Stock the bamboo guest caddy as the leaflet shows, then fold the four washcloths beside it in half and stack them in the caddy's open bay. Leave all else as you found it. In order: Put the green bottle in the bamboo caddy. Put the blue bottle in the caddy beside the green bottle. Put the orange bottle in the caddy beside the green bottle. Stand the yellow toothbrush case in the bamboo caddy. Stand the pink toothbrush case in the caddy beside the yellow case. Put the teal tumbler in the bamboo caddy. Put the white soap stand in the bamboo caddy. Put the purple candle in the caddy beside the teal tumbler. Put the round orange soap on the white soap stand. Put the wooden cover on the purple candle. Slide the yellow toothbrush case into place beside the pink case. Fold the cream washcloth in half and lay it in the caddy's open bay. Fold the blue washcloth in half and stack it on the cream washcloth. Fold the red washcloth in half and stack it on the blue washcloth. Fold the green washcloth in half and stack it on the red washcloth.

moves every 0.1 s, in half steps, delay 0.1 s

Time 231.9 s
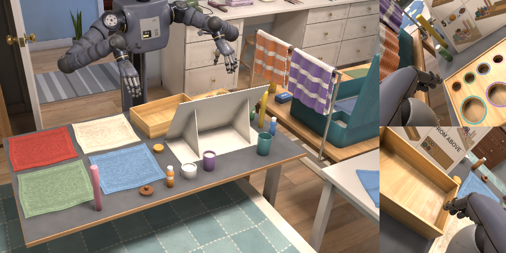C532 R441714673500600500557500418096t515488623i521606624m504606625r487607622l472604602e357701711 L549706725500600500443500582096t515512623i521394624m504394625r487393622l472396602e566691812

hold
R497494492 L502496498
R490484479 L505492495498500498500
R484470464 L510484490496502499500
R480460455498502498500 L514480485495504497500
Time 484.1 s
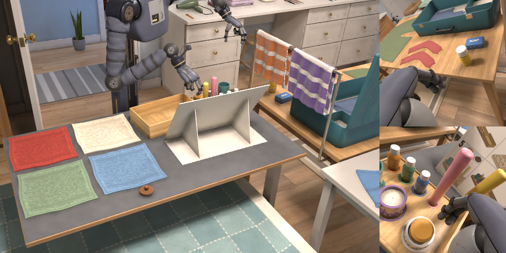C532 R511723693510598514576502435056t515511624i524582625m506582625r490541566l478539559e416712688 L569694790499598482406505534078t515500624i524407626m506407625r490460566l479461559e519614876

R438498458
R441498453e423464465
R444498447500502500500e427460464
R448496434498508500500e431458467
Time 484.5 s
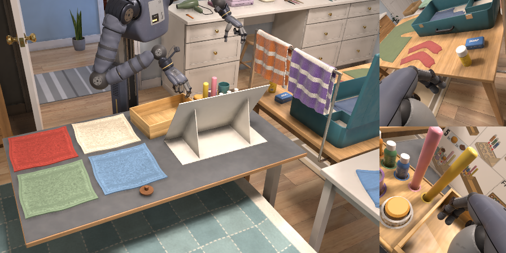C532 R497723683510598514576502435056t515511624i524582625m506582625r490541566l478539559e399706681 L569694790499598482406505534078t515500624i524407626m506407625r490460566l479461559e519614876

R454496421496512501500
R457496416496512499500
R459498414498512498500
R459496414498514500500
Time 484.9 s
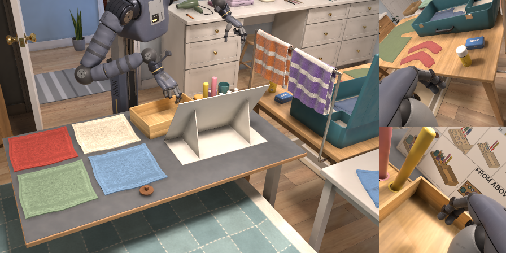C532 R486722667511599512571500430056t515511624i524582625m506582625r490541566l478539559e385697675 L569694790499598482406505534078t515500624i524407626m506407625r490460566l479461559e519614876

R458496412496514501500
R459496414496512501500
R457496414496512501500
R457496414496512499500
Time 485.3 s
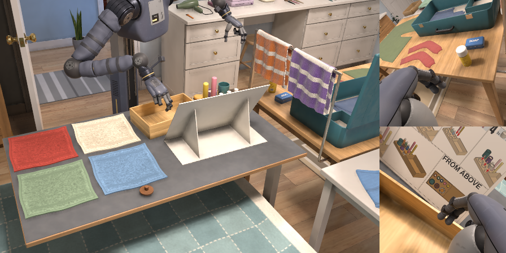C532 R477721647513599509564499423056t515511624i524582625m506582625r490541566l478539559e376688671 L569694790499598482406505534078t515500624i524407626m506407625r490460566l479461559e519614876

R461496413496512499500
R464494411496514501500e487478486
R470492408496514501500e496480478
R479488404494514501500e507486472
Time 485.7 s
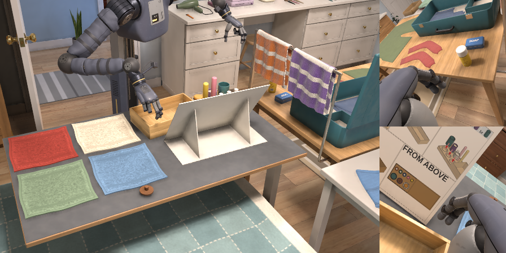C532 R468720628514599505556497417056t515511624i524582625m506582625r490541566l478539559e371682670 L569694790499598482406505534078t515500624i524407626m506407625r490460566l479461559e519614876

R485486403494516501500e515490469
R485486403494516501500e519492466
R485486401494514501500e523498470
R485486403494514499500e528504473
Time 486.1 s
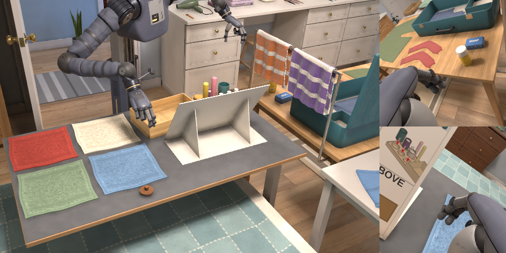C532 R464717606513599500547494412056t515511624i524582625m506582625r490541566l478539559e374679663 L569694790499598482406505534078t515500624i524407626m506407625r490460566l479461559e519614876

R487484403492514499500
R487486403492516501500
R489486402494516501500
R496490405494512501500
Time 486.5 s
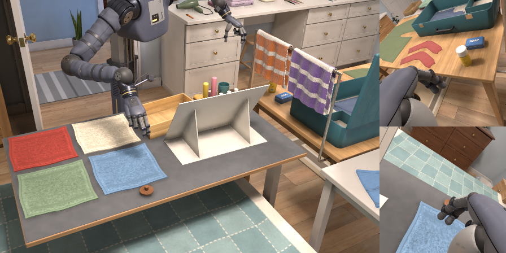C532 R461714584513599494537490408056t515511624i524582625m506582625r490541566l478539559e380678655 L569694790499598482406505534078t515500624i524407626m506407625r490460566l479461559e519614876

R504490408494510501500
R513492410496510501500
R519494411496510501500
R521496411496510501500
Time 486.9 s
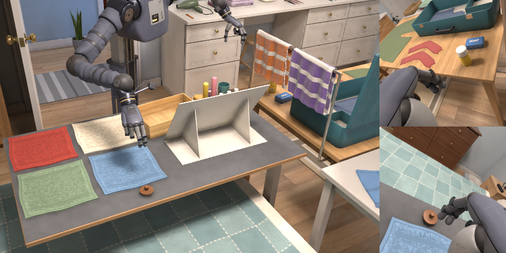C532 R462712563512599491529488405056t515511624i524582625m506582625r490541566l478539559e389674645 L569694790499598482406505534078t515500624i524407626m506407625r490460566l479461559e519614876

R521496413496510501500
R519496422496508501500
R517498436496506501500
R514498455496504499500
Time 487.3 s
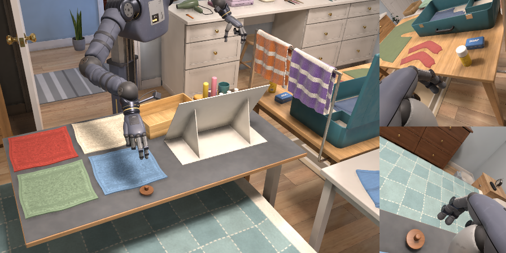C532 R466711544510599488522486403056t515511624i524582625m506582625r490541566l478539559e406672637 L569694790499598482406505534078t515500624i524407626m506407625r490460566l479461559e519614876

R509498470
R506500487498502500500
hold
hold
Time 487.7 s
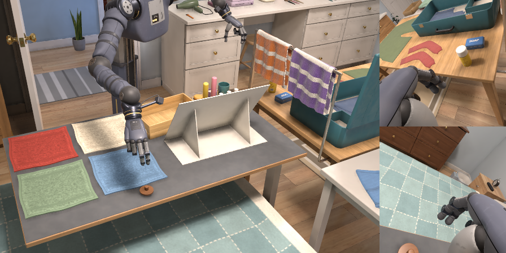C532 R468710536511599486519485403056t515511624i524582625m506582625r490541566l478539559e414671634 L569694790499598482406505534078t515500624i524407626m506407625r490460566l479461559e519614876

hold
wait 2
R502500500
hold
hold
